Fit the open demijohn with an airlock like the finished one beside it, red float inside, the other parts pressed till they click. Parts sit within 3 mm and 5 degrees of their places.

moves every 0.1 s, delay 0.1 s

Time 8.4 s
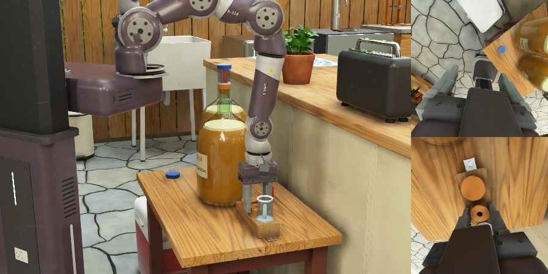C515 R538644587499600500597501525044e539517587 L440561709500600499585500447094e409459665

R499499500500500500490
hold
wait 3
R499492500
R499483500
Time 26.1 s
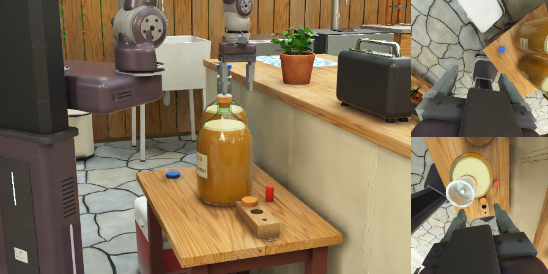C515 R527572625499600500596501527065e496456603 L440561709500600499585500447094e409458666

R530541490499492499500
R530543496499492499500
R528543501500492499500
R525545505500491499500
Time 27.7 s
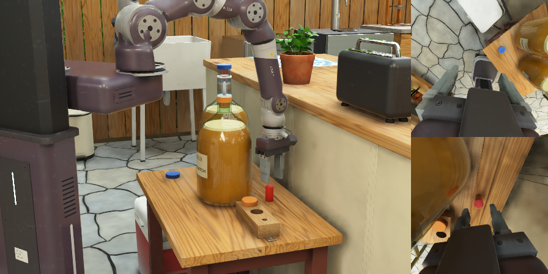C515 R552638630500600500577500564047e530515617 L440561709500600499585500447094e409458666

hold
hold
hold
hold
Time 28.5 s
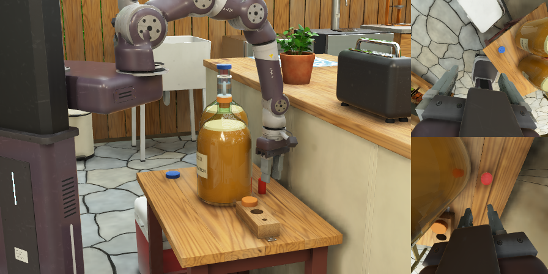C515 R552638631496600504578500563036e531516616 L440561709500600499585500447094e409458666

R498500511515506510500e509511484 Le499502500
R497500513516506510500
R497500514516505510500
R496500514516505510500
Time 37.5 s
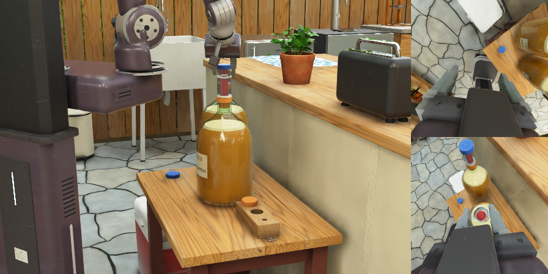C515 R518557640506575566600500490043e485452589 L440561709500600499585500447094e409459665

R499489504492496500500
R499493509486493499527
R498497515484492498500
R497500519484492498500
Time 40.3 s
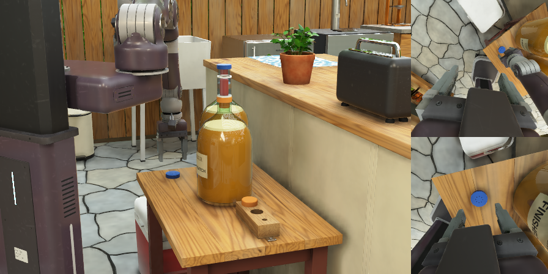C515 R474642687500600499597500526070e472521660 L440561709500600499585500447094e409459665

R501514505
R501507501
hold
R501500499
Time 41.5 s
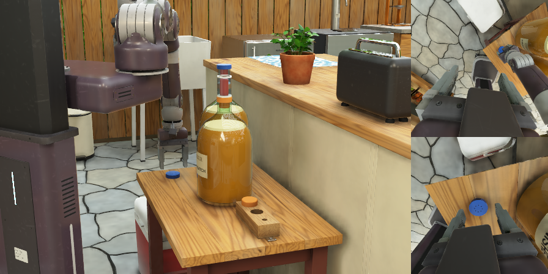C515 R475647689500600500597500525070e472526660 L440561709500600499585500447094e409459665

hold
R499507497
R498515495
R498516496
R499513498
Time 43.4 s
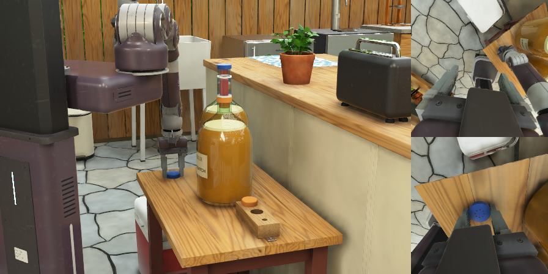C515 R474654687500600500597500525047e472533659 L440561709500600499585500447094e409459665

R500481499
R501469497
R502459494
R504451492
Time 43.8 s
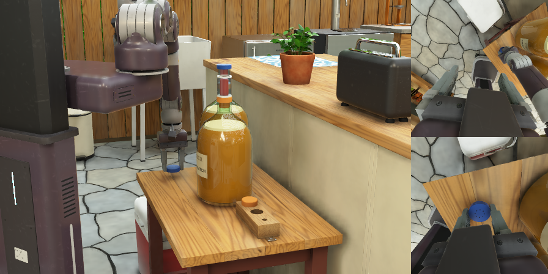C515 R475644687500600500597500525047e472519660 L440562709500600499585500447094e409459665

R505448490
R507446488
R508446487
R509447487
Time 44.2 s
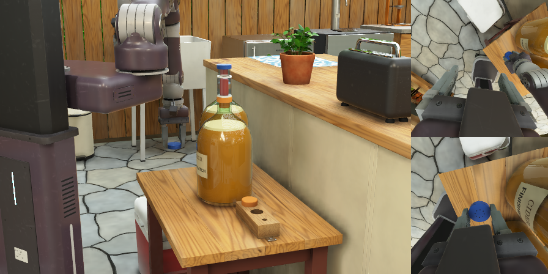C515 R477621683500600501597500525047e474496655 L440562709500600499585500447094e409459665

R510448486
R511448485
R512448485
R513448484
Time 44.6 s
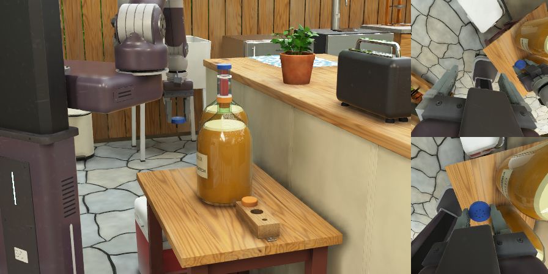C515 R482598677500600501597500525047e477476644 L440561709500600499585500447094e409459665

R514449482
R516451481
R518451480
R520453478
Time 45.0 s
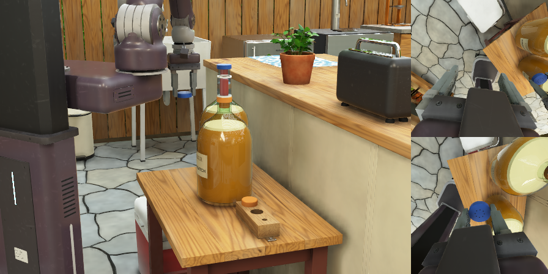C515 R487579670500600501597500525047e478463632 L440561709500600499585500447094e409459665

R522455475
R525461472501500500500
R529466469502500501500
R532475466504500501500
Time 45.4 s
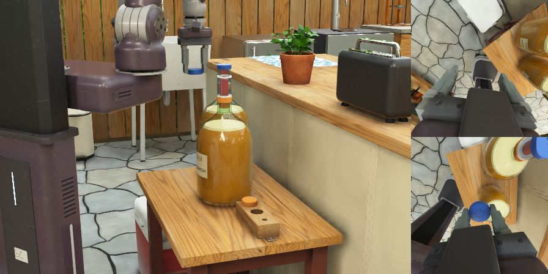C515 R497560660499600502597500525047e479451615 L440561709500600499585500447094e409459665

R533485465506500501500
R531493468506500501500
R527498472506500501500
R520498479505500501500
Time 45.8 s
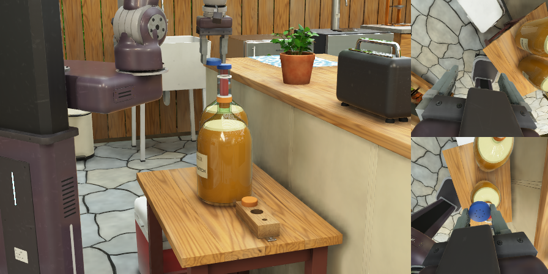C515 R512552644496599512597501526047e482446599 L440561709500600499585500447094e409459665

R513496485503500500500
R507496492502500500500
R502497496
hold
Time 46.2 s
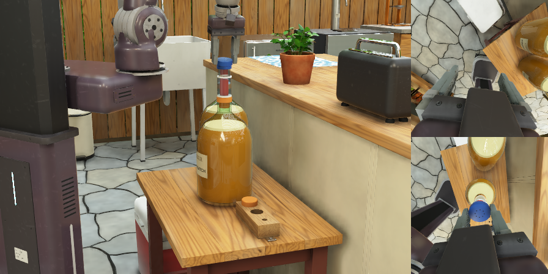C515 R517551639495598517597500526047e482446596 L440561709500600499585500447094e409459665

hold
hold
hold
hold
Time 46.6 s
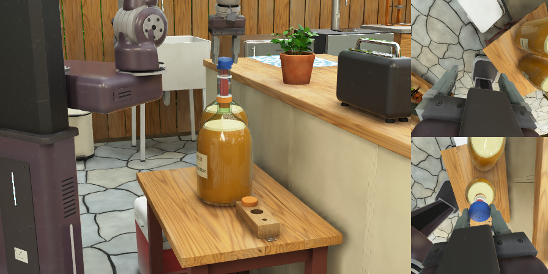C515 R518551638495598517597500526047e482446596 L440561709500600499585500447094e409459665

R499500500
hold
R499499499
hold
R499499499
hold
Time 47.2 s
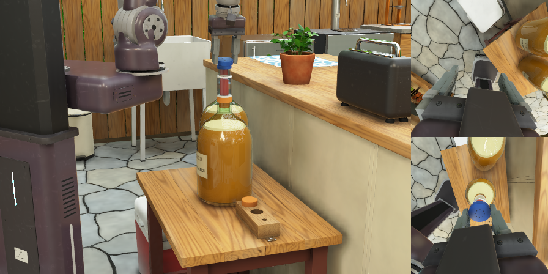C515 R517551638495598517597500526047e482446596 L440561709500600499585500447094e409459665

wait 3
R499502498
R499506497
R500510497
R500513497
R499512498
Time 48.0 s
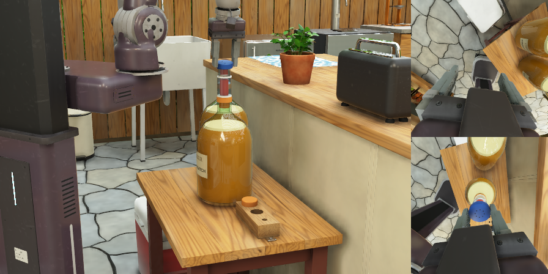C515 R518555638495598517597501526047e485447598 L440561709500600499585500447094e409459665

R499510498
R499508499
R499506500
R499502501
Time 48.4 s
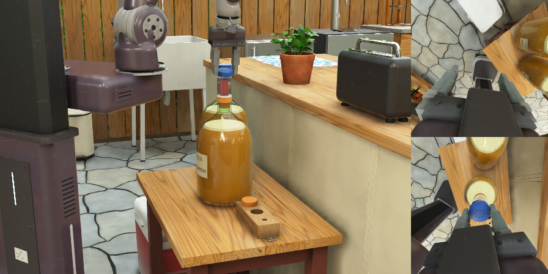C515 R518560637495598517597501526047e487449600 L440561709500600499585500447094e409459665

R498500502
R498500503
R498500503499500500500
R498501502496500499500
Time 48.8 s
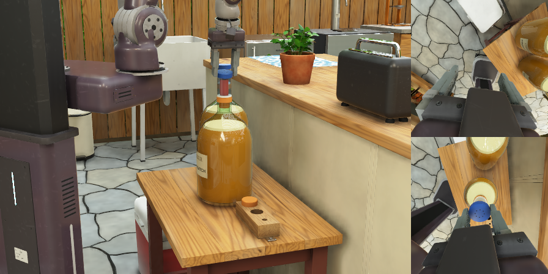C515 R517560638495598517597500526047e487449601 L440561709500600499585500447094e409459665

R499502501494500498500
R499503501492500498500
R499504500491500498500
R499506499494500498500
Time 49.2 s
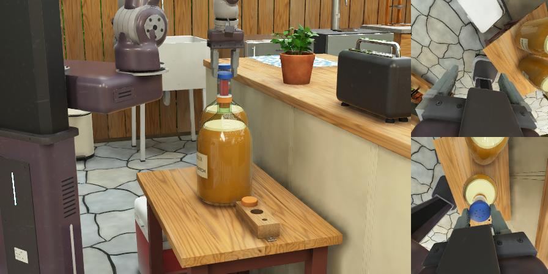C515 R517561639498600507597501525047e488450604 L440561709500600499585500447094e409459665

R499507499497500498500
R499509499
R499511499499500501500
hold
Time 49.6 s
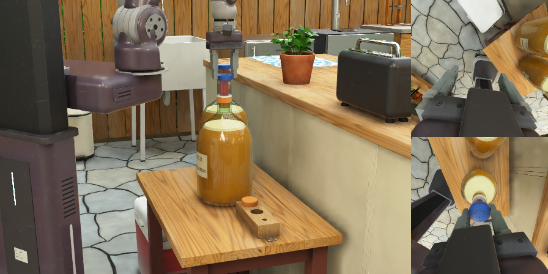C515 R517563638500600501597500525047e488451607 L439561708500600499585500447094e409459665

hold
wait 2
R499506499
R499503499
R499500499
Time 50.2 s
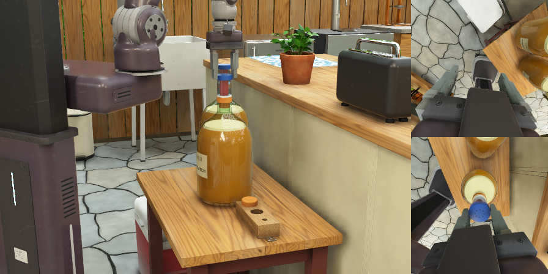C515 R517563638500600500597500525047e488451606 L440562709500600499585500447094e409459665

R499498499
hold
R499498499500500500500
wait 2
R499498500500500500526
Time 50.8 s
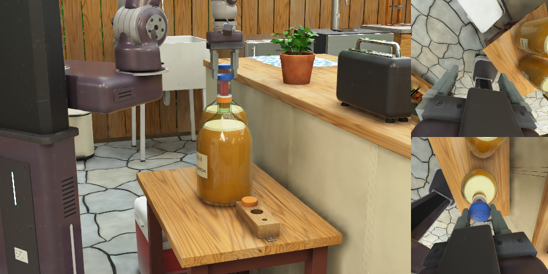C515 R517563638500600500597500525047e488450606 L440561709500600499585500447094e409459665

hold
hold
hold
R499496498
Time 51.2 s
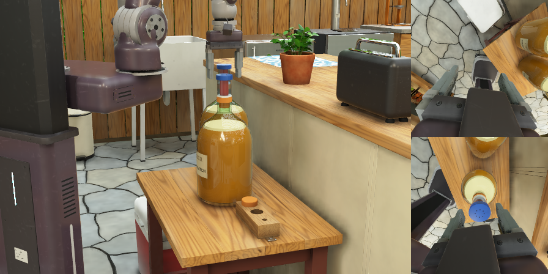C515 R517562639500600500597500525073e488450606 L440561709500600499585500447094e409459665

R500489496
R501480490500500500521
R504473482
R506471473
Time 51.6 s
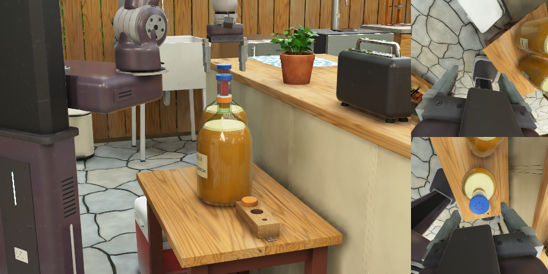C515 R518556636500600500597500525094e485448602 L440561709500600499585500447094e409459665

R507473467
R508478468
R506485474
R504491483
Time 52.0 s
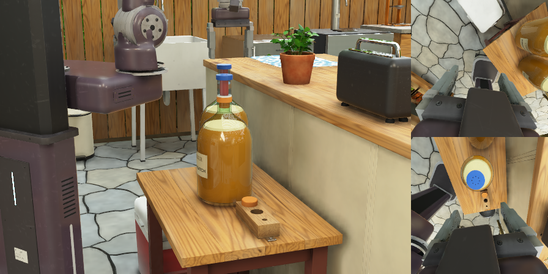C515 R521545623500600501597500525094e478444591 L440561709500600499585500447094e409459665

R502495491
R500498496
R500499498499500500500
hold
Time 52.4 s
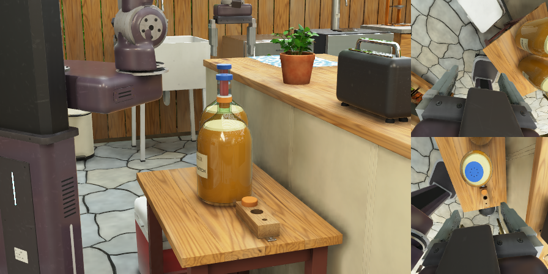C515 R522544619500600500597500525094e477443589 L440561709500600499585500447094e409459665

R499499499
hold
hold
hold
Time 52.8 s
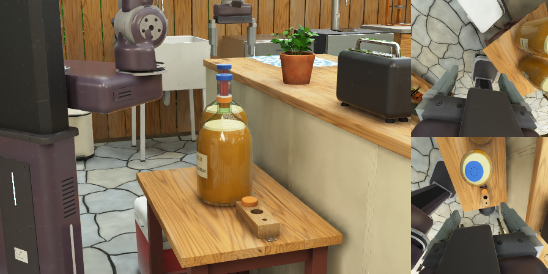C515 R522543619500600500597500525094e477443589 L440561709500600499585500447094e409459665

hold
hold
hold
hold
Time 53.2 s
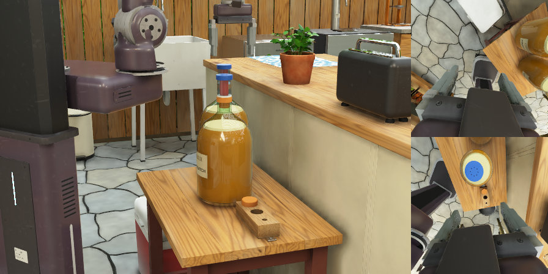C515 R522543619500600500597500525094e477443589 L440561709500600499585500447094e409459665

done
